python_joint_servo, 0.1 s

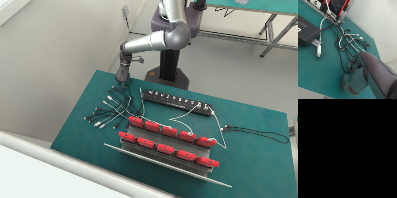R joints -15 86 -55 118 -33 -73 61, 452 -187 1, 9 1 -100, 99 -10 9, 11, tips 17 28 106, 18 66 108, 6 43 74, -10 40 66, -21 39 60. Torso joints 746. Base. Camera 865 135 754, -42 -18 -89, -29 96 -6
arm.servo_j([-0.260, 1.501, -0.958, 2.055, -0.567, -1.279, 1.068])
arm.gripper.move(0.011)
arm.move_thumb(0.017, 0.028, 0.106)
arm.move_index(0.018, 0.066, 0.108)
arm.move_middle(0.006, 0.043, 0.074)
arm.move_ring(-0.010, 0.040, 0.066)
arm.move_little(-0.021, 0.039, 0.060)
torso.move(0.746)
base.move(0.000, 0.000, 0.000)

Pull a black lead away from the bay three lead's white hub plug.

arm.servo_j([-0.257, 1.519, -0.947, 2.043, -0.548, -1.279, 1.063])
arm.gripper.move(0.012)
arm.move_index(0.017, 0.065, 0.107)
arm.move_middle(0.007, 0.044, 0.074)
arm.move_ring(-0.009, 0.040, 0.066)
